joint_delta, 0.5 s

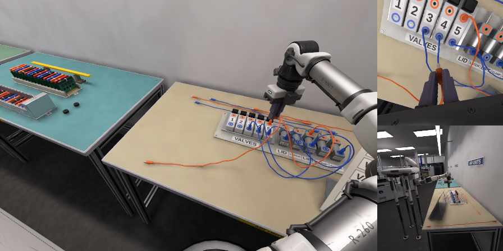R joints 47 103 -86 79 -77 98 -4, 816 -70 187, -2 -1 -100, 60 -80 -1, 10. Torso joints 656. Base. Camera 246 32 592, 67 29 -69, 39 -92 0

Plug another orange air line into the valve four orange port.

R316517408302398565033490 B500500500
